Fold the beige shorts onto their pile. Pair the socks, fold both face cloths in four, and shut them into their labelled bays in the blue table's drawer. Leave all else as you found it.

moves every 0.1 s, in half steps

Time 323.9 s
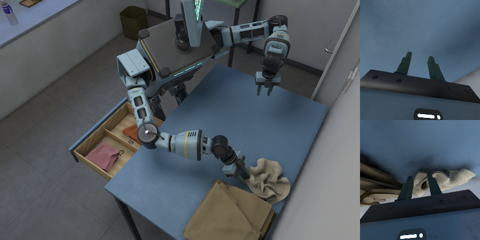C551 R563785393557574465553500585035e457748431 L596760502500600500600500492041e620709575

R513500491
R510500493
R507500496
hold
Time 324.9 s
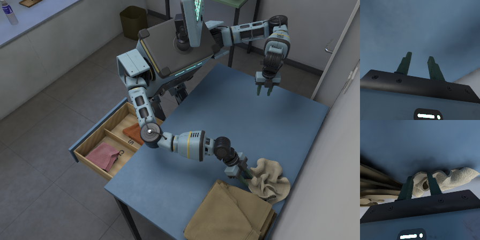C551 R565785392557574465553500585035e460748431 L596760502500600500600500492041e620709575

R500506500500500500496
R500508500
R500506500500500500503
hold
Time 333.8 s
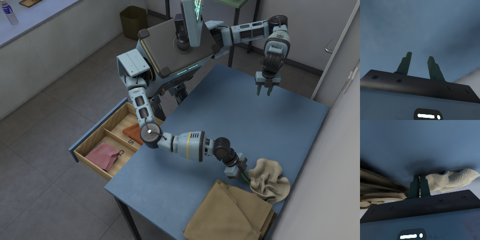C551 R565787392557574465553500585004e460749432 L596760502500600500600500492041e620709575

R499490503
R500480504
R498474508
R498474513
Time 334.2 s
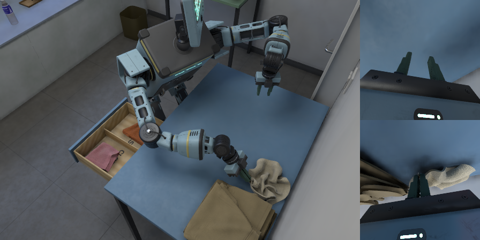C551 R564782393557574465553500585004e459747431 L596760502500600500600500492041e620709575

R498470517499502498500
R498468522498504496500
R496466527498504496500
R495466532498504496500
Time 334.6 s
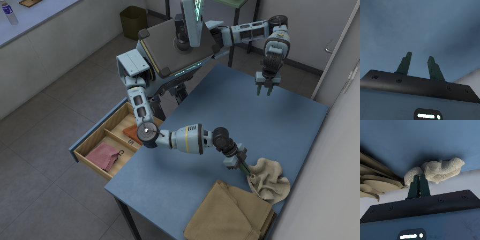C551 R564775398558572462555500584004e457745430 L596760502500600500600500492041e620709575

R496466534498504496500
R496470534499504498500
R497474529
R498480522499502498500
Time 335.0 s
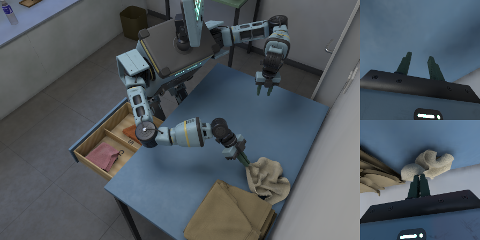C551 R563769405558571460557500582004e456743429 L596760502500600500600500492041e620709575

R498488513
hold
hold
hold
hold
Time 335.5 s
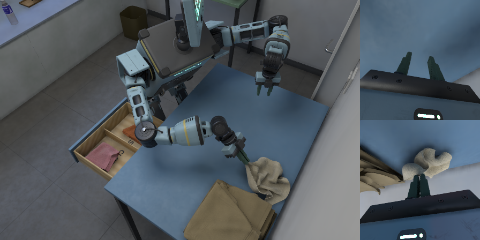C551 R563768406558571460557500582004e455743429 L596760502500600500600500492041e620709575

R502488508
R503474519498498501500
R505458527498496501500
R505450531500494500500
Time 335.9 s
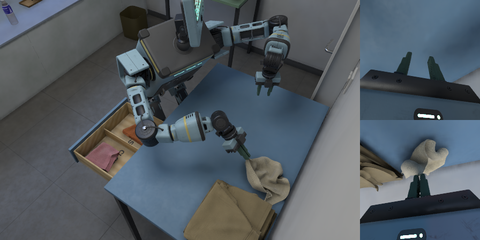C551 R564761410559571460556501583004e456740429 L596760502500600500600500492041e620709575

R507442537500494500500
R508436541500494500500
R511434542501494502500
R511432542500494500500
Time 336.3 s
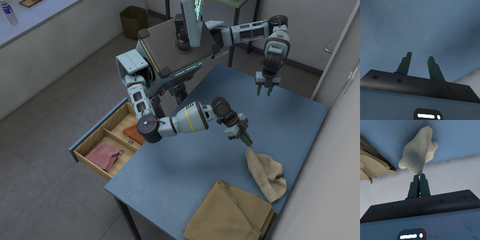C551 R566748419560571463552501586004e459733429 L596760502500600500600500492041e620709575

R512432539499492498500
R512434539499490498500
R514434538498488496500
R515432540497488495500
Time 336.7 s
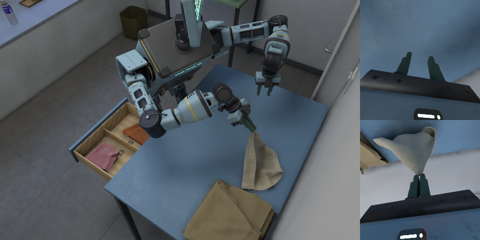C551 R569733427564569467545500589004e463726430 L596760502500600500600500492041e620709575

R515432540497488495500
R516432539497488495500
R517432536499488494500
R516432534499488494500
